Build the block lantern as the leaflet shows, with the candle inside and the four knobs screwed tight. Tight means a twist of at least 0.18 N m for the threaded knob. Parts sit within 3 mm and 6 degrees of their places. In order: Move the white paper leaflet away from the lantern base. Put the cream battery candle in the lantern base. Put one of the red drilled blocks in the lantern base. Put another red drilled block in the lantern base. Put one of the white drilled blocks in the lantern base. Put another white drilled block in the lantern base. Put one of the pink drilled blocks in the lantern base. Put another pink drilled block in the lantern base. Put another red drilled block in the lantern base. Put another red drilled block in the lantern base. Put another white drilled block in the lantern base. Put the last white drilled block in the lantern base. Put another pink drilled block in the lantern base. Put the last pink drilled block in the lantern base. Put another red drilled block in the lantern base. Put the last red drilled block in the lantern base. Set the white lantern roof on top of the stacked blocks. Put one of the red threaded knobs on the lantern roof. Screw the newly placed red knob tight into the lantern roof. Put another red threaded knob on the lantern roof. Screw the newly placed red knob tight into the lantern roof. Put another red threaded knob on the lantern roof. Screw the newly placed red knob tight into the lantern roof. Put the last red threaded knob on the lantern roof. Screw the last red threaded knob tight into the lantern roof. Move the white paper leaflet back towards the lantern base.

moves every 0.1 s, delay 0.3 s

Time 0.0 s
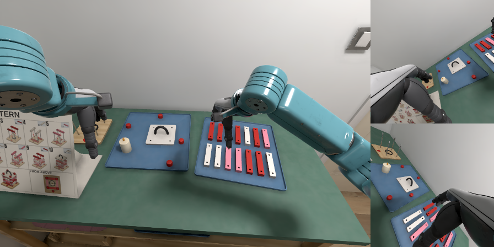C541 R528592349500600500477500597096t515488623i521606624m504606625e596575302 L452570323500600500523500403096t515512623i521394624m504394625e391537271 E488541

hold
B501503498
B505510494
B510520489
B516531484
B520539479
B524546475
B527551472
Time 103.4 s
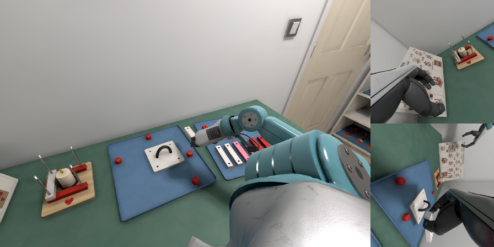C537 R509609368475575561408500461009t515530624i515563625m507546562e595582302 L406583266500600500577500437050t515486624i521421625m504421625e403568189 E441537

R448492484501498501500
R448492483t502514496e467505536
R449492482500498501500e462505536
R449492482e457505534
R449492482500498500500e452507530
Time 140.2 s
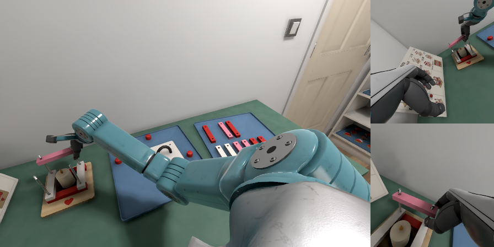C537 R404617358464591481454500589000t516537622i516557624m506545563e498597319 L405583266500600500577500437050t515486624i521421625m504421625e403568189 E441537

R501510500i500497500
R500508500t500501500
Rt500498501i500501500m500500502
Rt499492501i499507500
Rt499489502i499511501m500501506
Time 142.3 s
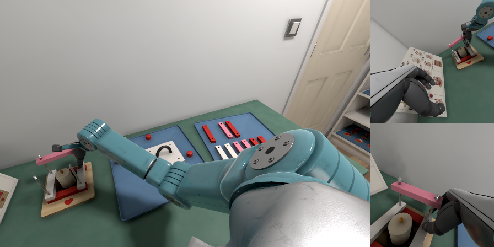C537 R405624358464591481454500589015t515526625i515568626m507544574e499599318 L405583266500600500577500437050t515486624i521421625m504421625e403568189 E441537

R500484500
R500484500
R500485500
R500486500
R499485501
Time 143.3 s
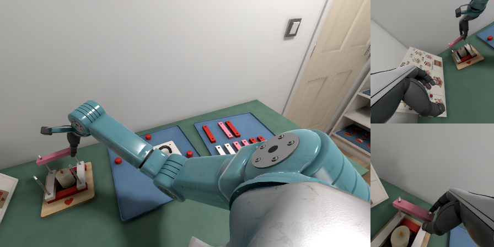C537 R404609358464591481454500589015t515526625i515568626m507544574e496595320 L405583266500600500577500437050t515486624i521421625m504421625e403568189 E441537

Rt500507500i500495500
Ri500494500
Rt500505500i500494500
Rt500504499i500497499
Rt501508498i501493498m500500498
Rt501512496i502490496m500500497
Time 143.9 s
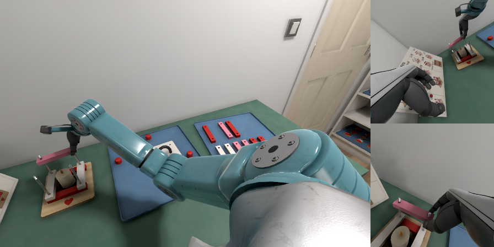C537 R404609359464591481454500589009t515530625i515565626m507544574e496594320 L405583266500600500577500437050t515486624i521421625m504421625e403568189 E441537

Ri502489497
Rt501513496i502488497m500500497
Rm500500497
Rm500500497
Rm500500497
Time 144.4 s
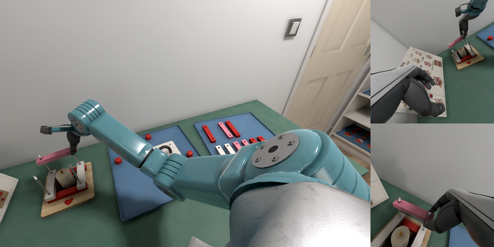C537 R405609358464591481454500589007t515532625i515564625m507544572e496595320 L405583266500600500577500437050t515486624i521421625m504421625e403568189 E441537

hold
Rm500500497
hold
Rm500500497
hold
Rm500501497
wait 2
R499504500t501511497i501489497
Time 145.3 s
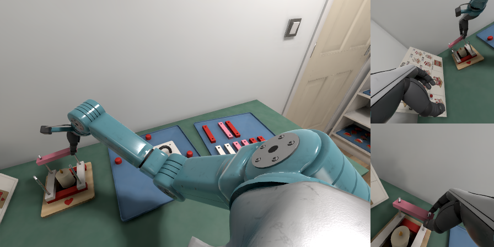C537 R404609358464591481454500589007t515532625i515564626m507544564e496595320 L405583266500600500577500437050t515486624i521421625m504421625e403568189 E441537

R499508501i501490497
R499513500t501510497i501491497
R500514500
R500516500t501510498i501492498
R500516500t501509498m500500501
R500515500
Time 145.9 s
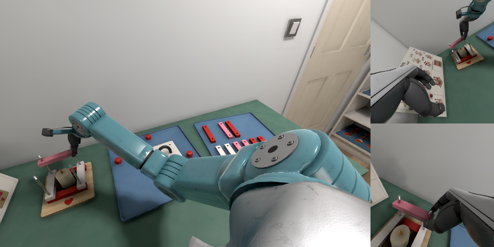C537 R404612359464591481454500589008t515531625i515563626m507545562e496595320 L405583266500600500577500437050t515486624i521421625m504421625e403568189 E441537

R500514500
R500514500
R500513500
R500510500
R499508501t501507498i501494498
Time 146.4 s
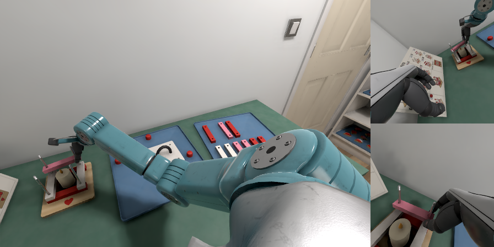C537 R404619359464591481454500589008t515531625i515564626m507545563e498597318 L405583266500600500577500437050t515486624i521421625m504421625e403568189 E441537

Rt500502500i500498500
R500502500t500499500i500501500
Rt500499500i500502500
Rt500499500i500502500
Rt500498500i500503500
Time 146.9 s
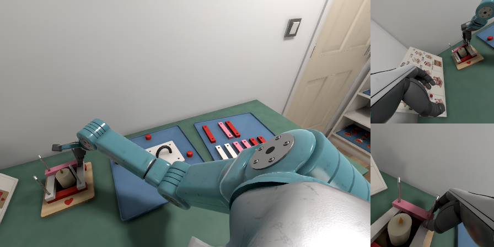C537 R404624359464591481454500589008t515531625i515564625m507545563e498598317 L405583266500600500577500437050t515486624i521421625m504421625e403568189 E441537

Rt500494500i500504500m500499502
Rt501495500i500502500m500500502
Rt501497500m500498507
Rm500499508
Rt500501499m500498505
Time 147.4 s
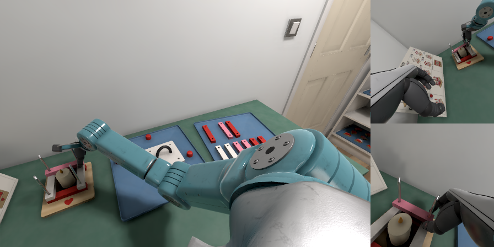C537 R404625359464591481454500589015t514526625i515568626m507545564e499599317 L405583266500600500577500437050t515486624i521421625m504421625e403568189 E441537

Rm499499503
Rm499500502
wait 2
R509495505m500501501
R519488510m500501501
R524477512e515499514
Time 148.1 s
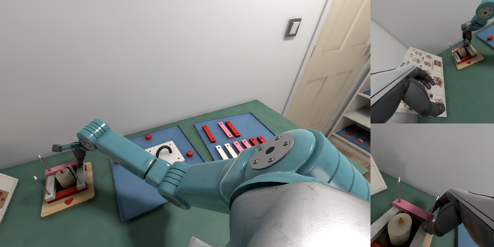C537 R404625359464591481454500589015t515526624i515569626m506543573e499599317 L405583266500600500577500437050t515486624i521421625m504421625e403568189 E441537

R525468512500501500500e514497516
R532471515500506499500
R540482518499512499500
R547494521499516500500
R550502522500518500500
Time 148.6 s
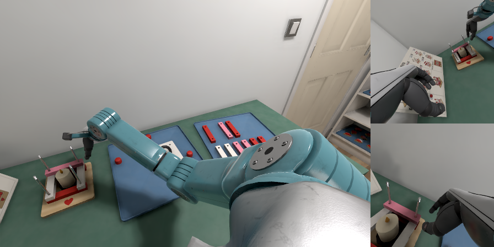C537 R413615363463591482455499589016t515526624i515569626m506544574e504599322 L405583266500600500577500437050t515486624i521421625m504421625e403568189 E441537

R550506522500519500500
R550506522500520500500
R551506522500520499500
R551506521500519499500
R551507520500519499500
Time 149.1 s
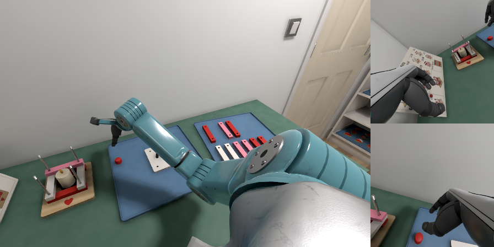C537 R437612375459591492481500598016t515526624i515569626m506544574e518603323 L406583266500600500577500437050t515486624i521421625m504421625e403568189 E441537

R551507519500519499500
R551506518500519499500
R551506518500519500500e521503495
R552507516500520500500e520502495
R552506515500520499500
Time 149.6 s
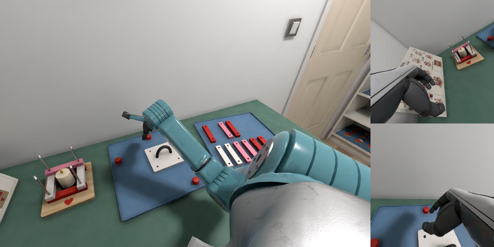C537 R464615387460591507517500599016t515526624i515569626m506544574e531607320 L406583266500600500577500437050t515486624i521421625m504421625e403568189 E441537

R552506513500519499500
R552507512500519499500
R553507511500519500500
R553507510500519500500
R553507508500519499500e513500495
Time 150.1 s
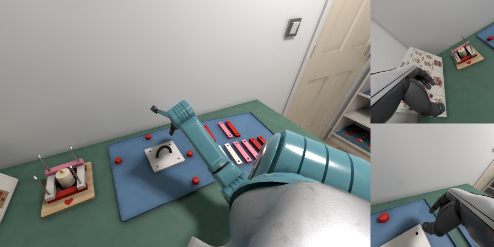C537 R492618396464591520550500587016t515526624i515569626m506544574e541609317 L406583266500600500577500437050t515486624i521421625m504421625e403568189 E441537

R553507508500519499500e513499496
R553507508500519499500e510499497
R553507508500520500500e508499498
R552507507500519500500e507498500
R551506507500518499500e507497502
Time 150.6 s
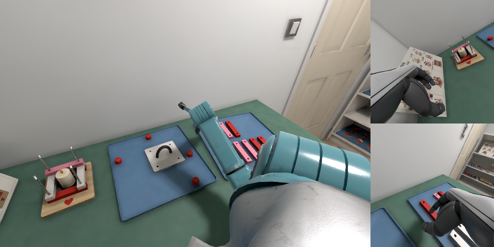C537 R518621401472591530574500567016t515526624i515569626m506544574e548609313 L406583266500600500577500437050t515486624i521421625m504421625e403568189 E441537

R542505506500515499500e505497503
R530504505500511499500e503498504
R515502502500506499500e502499502
hold
hold
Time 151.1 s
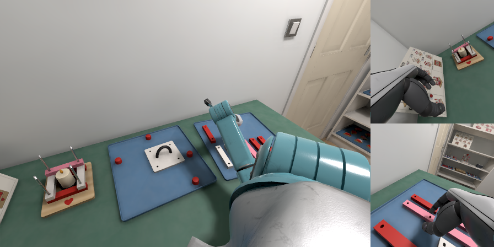C537 R547625406485591538593500536016t515526624i515569626m506544574e551608313 L405583266500600500577500437050t515486624i521421625m504421625e403568189 E441537

hold
hold
R500510501
R500520502
R500523501500501501500
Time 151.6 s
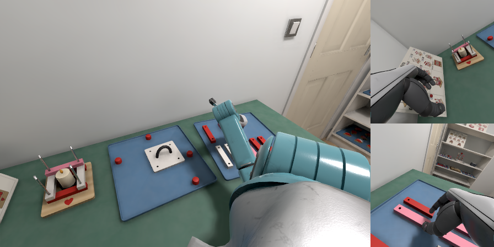C537 R552625407488591538595500531016t515526624i515569626m506544574e552608314 L406583266500600500577500437050t515486624i521421625m504421625e403568189 E441537

R500518500
R500510500
hold
hold
Rt500502500i500496499
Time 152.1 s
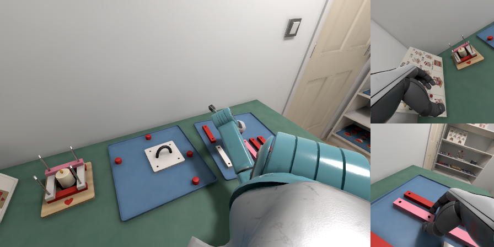C537 R552634407487591538595501530016t515526624i515569626m506544574e551609312 L406583266500600500577500437050t515486624i521421625m504421625e403568189 E441537

Rt500504500i500493499
Ri500494500
Rt500504500i500496500
Rt500499500i500501500
Rt501505499i501495498m500500499
Rt501511497i502489496m500500497
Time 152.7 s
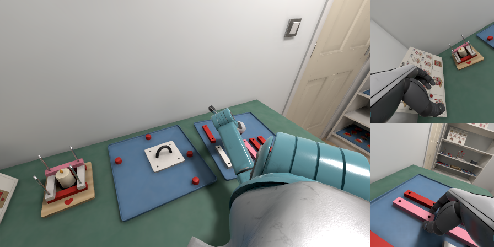C537 R552634407487591539595500530010t515528624i515564626m506544574e551609312 L406583266500600500577500437050t515486624i521421625m504421625e403568189 E441537

Rt501515495i502485495
Rt501514496m500500497
Rm500500497
Rm500500497
Rm500500497
